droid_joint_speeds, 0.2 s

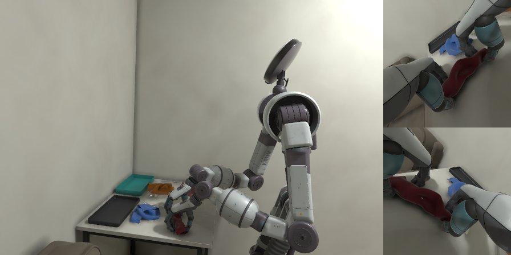R joints 19 12 -39 109 3 -72 19, 535 60 19, 0 0 -100, 92 40 0, 32, tips 22 36 151, 30 86 153, 6 90 153. L joints -1 21 -12 122 4 -71 23, 486 209 20, 0 0 -100, -100 -2 0, 52, tips 21 -22 153, 30 -94 154, 6 -95 154. Torso joints 554. Base. Camera 266 1400 704, 16 -98 -14, -98 -17 6

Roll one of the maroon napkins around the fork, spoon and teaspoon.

[0.00, 0.00, 0.00, 0.00, 0.00, 0.00, 0.00, 0.69, -0.003, -0.018, 0.004, 0.000, 0.006, 0.001, 0.000, 0.000, 0.000, 0.00, 0.00, 0.00, 0.00, 0.00, 0.00, 0.00, 0.58, 0.000, -0.026, -0.001, 0.000, 0.011, 0.002, 0.000, 0.008, 0.000, 0.000, 0.000, 0.000, 0.00]
